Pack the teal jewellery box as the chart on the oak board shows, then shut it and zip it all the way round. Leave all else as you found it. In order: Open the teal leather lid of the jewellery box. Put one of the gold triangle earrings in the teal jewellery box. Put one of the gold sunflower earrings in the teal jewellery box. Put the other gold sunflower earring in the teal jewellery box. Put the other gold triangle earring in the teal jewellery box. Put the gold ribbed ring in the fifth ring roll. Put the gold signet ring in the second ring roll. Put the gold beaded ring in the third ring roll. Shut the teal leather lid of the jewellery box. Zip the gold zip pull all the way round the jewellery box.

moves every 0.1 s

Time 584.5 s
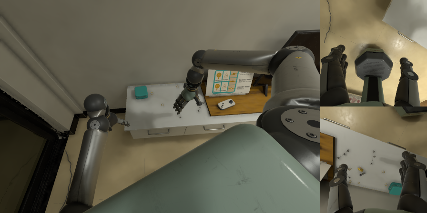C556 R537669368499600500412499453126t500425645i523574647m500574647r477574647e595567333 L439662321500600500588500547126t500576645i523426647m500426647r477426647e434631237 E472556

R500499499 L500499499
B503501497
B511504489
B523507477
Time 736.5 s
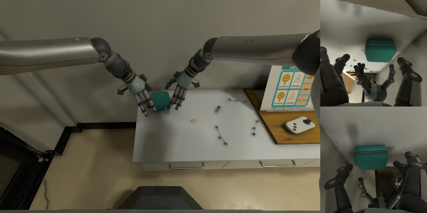C550 R510625372447584489521500402101t500438645i523579645m500557647r477579645e584534314 L484625367552585507487501599117t500569645i523398629m500434647r477400631e396540310 E500550

R501487457503488485500t500489501i500515491m500515500r500514492 L498506513502495494500t500499501i500500501m500503501r500498498
R498493453502487484500i500513491m500513500r500516490e488474496 Lt500497501i500502501m500504501r500498498
R497497452501486484500t500494500i500512491r500513491 Lt500500499i500500499m500499500r500496497
R496500454501486485500i500510493m500503500r500510492 L500499499500500500500t500499499i500498499
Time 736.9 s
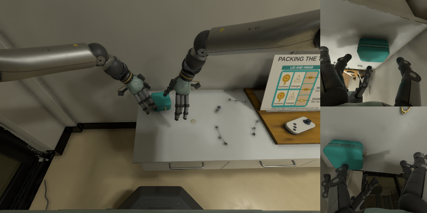C550 R510622353470594485539498408126t500427646i523595635m500573647r477596635e581522312 L484627371556582510482500598111t500567646i523400631m500438648r477401633e394543310 E500550

R496504462500488487500t500498499r500506495 Lm500497499
R496506471500491490500i500504497
R498504485500495495500r500502498
hold
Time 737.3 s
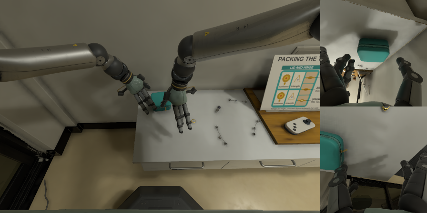C550 R509624341486598483550492414126t500425645i523603629m500574647r477602630e574517312 L484627371557582510482500598114t500567645i523397629m500435647r477397629e394543310 E500550

Rt500499500
R500499499
hold
hold
L508507500500501500500
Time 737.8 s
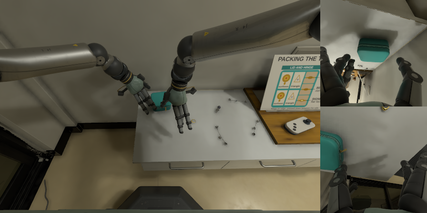C550 R509624341486597482550491414126t500424645i523603629m500574647r477602629e574517312 L484627371557582510482500598114t500567645i523397629m500435647r477397629e394543310 E500550

L516516501500502500500
L517519502
L513516501
L508509501
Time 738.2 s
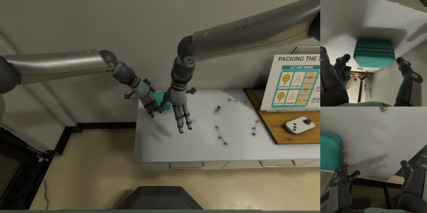C550 R509624341486597482550491414126t500424645i523603629m500574647r477602629e573517312 L490635371557582509484500599114t500567645i523397629m500435647r477397629e400547313 E500550

hold
hold
Lt500497500m500502500
L500499499t500494500m500505500
Lt500491500m500508500
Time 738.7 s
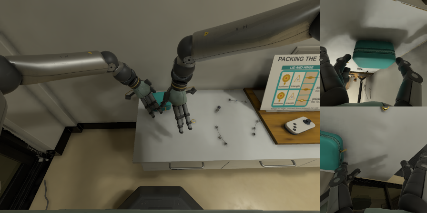C550 R509624341486597482550492414126t500424645i523603629m500574647r477602629e573517312 L491635371557582509484500599107t500563645i523397629m500438647r477397629e401548313 E500550

Lt500490500m500510500
Lt500499501i500501501m500505501r500501501
Lt500496501i500505505m500509501r500504504
Lt500492502i500506505m500515502r500506505
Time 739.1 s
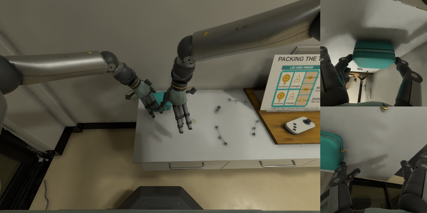C550 R509624341486597482550492414126t500424645i523603629m500574647r477602629e574517312 L491635371557582509484500599097t500559646i523399631m500445647r477399631e400548313 E500550

Li500506505m500515501r500506505
Lt500488500i500506505m500517500r500508506
Lt500488500i500506505r500506504
Lt500488500i500507505m500517500
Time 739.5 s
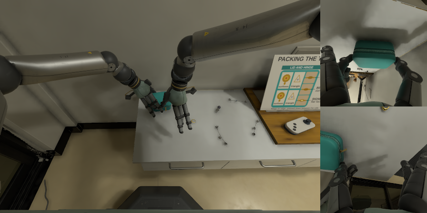C550 R509624341486597482550492414126t500424645i523603629m500574647r477602629e573517312 L491635371557582509484500599095t500558645i523406637m500446647r477411640e400548313 E500550

Lr500501500
hold
R500501499t500501500 Li500504502r500498499
R500509500500500500500 Li500505503
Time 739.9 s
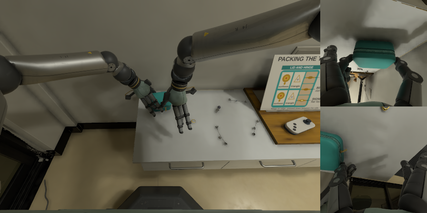C550 R509625341486597482550491414126t500424645i523603629m500574647r477602629e573517312 L491635371557582509484500599095t500558645i523411640m500446647r477414642e400548313 E500550

R499517501
R500519501500500499500 Li500505503
R500519500
R500518500
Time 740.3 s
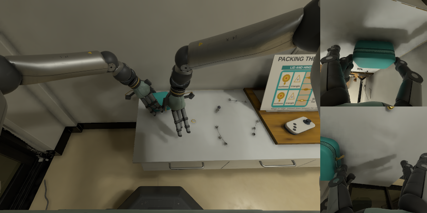C550 R509634341487598482550491414126t500425645i523603629m500574647r477602629e571522314 L491635371557582509484500599095t500558645i523417643m500445647r477411640e401548313 E500550

R502516501e503519506
R511509503
R521503504
R526498505e521507497
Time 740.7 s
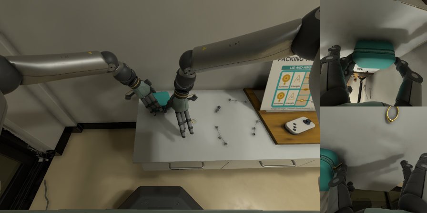C550 R515637343487598482550491414126t500425645i523603629m500574647r477602629e575527315 L491635371557582509484500599095t500558645i523418644m500445647r477411640e401548313 E500550

R528499506e522510497
R523500508t500499500e512506498
R515499510e504501499
R510498512e498501501
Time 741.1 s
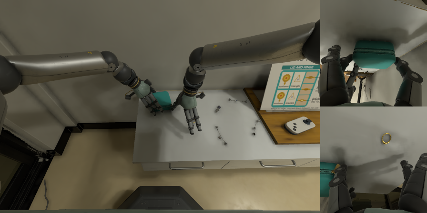C550 R523637347487597482550491414126t500424645i523603629m500574647r477602629e581529314 L491635371557582509484500599095t500558645i523418644m500445647r477411640e400548313 E500550

R507498513
R503499514
R500499515e493508504
R498498518e489511506
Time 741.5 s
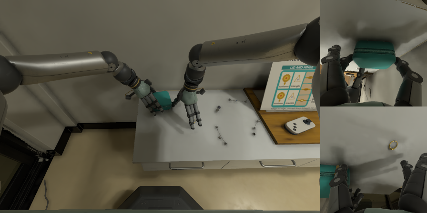C550 R524637352487597482551491414126t500425645i523603629m500574647r477602629e579530315 L491635372557582509484500599095t500558645i523418644m500446647r477411640e400548313 E500550

R496499522500501500500
R495499524
R495499524
R495499525
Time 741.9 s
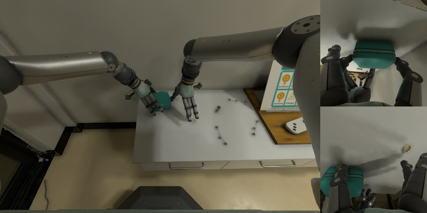C550 R522637364487597481550490414126t500425645i523603629m500574647r477602629e571533318 L491635371557582509483500599095t500558645i523418644m500446647r477411640e400548313 E500550

R496499525
R495499520t500498499e477514505
R493499515e479515504
R491500511
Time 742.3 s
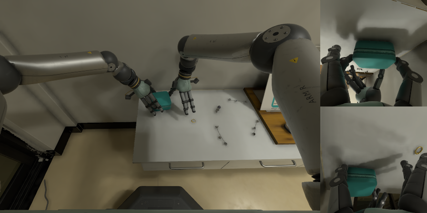C550 R519637372487597482550491414126t500425645i523603629m500574647r477602629e561537320 L491635371557582509484500599095t500558645i523418644m500446647r477411640e400548313 E500550

R489499509
R487499506 L500499499
R487499503t500497499
R491499500
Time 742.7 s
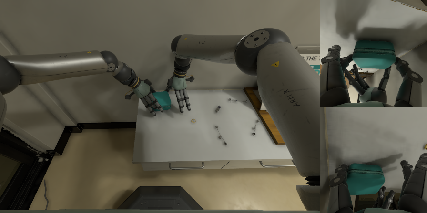C550 R514637375487597482550491414126t500424645i523603629m500574647r477602629e554540320 L491635371557582509484500599095t500558645i523418644m500446647r477411640e400548313 E500550

R496499500t500498499
Rt500499499
hold
hold
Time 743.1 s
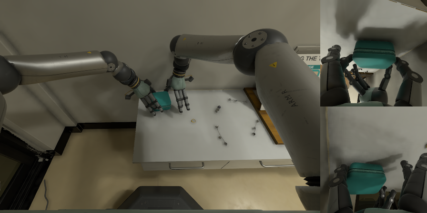C550 R514637375487597482550491414126t500424645i523603629m500574647r477602629e553540320 L491635371557582509484500599095t500558645i523418644m500446647r477411640e400548313 E500550

R504492500 Lt500494501m500509501
R507483502 Lt500501500m500500501
R506474502 Lm500499500
R504468500501500500500t500501501 L499497499
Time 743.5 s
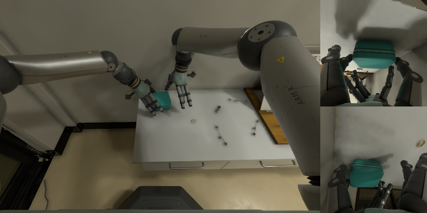C550 R516629376487597482550491414126t500423644i523603629m500574647r477602629e553536320 L491635371557582509484500599098t500560645i523418644m500444647r477411640e400548313 E500550

R512461499504500497500 L492487498t500501500m500499500
R524457498507500494500 L484475496500500502500t500501500
R532457497509499493500 L477467488499500509500t500505501i500499499m500495500r500499499e494468493
R536461497508499493500 L474464480497500518500t500506501i500489493m500492500r500493495
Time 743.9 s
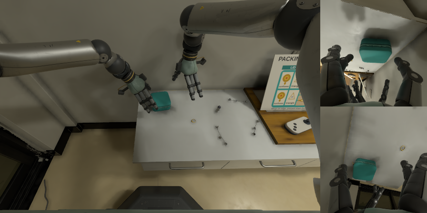C550 R525613376494599491550496413126t500424645i523603629m500574647r477602629e563522315 L485626369552585508484500599101t500561645i523418644m500442647r477411640e397540310 E500550

R532468498507500494500 L473463476497500522500t500505500i500485490r500491493
R525476498506500496500 L473465473496500523500i500484489m500496499r500492494
R514487498 L473467472496500523500i500489491
L474468472496500523500i500493494r500496497
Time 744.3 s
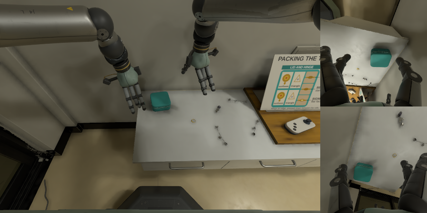C550 R535603375499600500550500413126t500424645i523603629m500574647r477602629e571513311 L472611358523597504484499599112t500566645i523402633m500436647r477406637e401522308 E500550

R500499500500500499500 L478473475496500520500m500499500
L483478481497499515500i500497498r500496497e521471495
L491488489498499509500r500496496e515481497
L497496496r500496496e509493500
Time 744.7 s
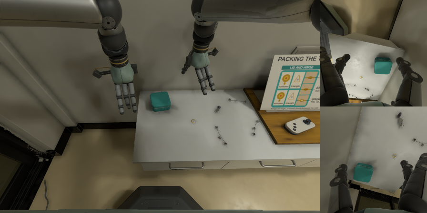C550 R535603376500600500550500413126t500424645i523603629m500574647r477602629e571513311 L464602351501600501484499599114t500566645i523397629m500435647r477403634e407510305 E500550

hold
R500500499 Lt500501500
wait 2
L501499499
R501499499
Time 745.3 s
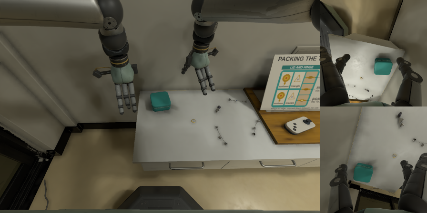C550 R535603375500600500550500413126t500424645i523603629m500574647r477602629e571513311 L464603350500600500484500599115t500567645i523397629m500435647r477404635e408510305 E500550

hold
hold
hold
hold
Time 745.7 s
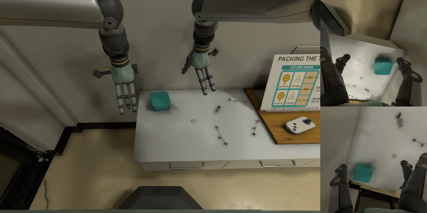C550 R535603375500600500550500413126t500424645i523603629m500574647r477602629e571513311 L464603350500600500484500599115t500567645i523397629m500435647r477404635e408510305 E500550

hold
hold
hold
hold
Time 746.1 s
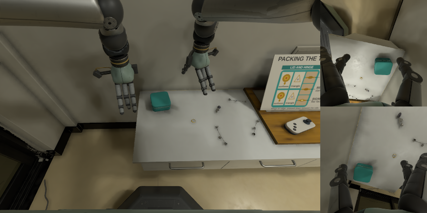C550 R535603375500600500550500413126t500424645i523603629m500574647r477602629e571513311 L464603350500600500484500599115t500567645i523397629m500435647r477404635e408510305 E500550

done
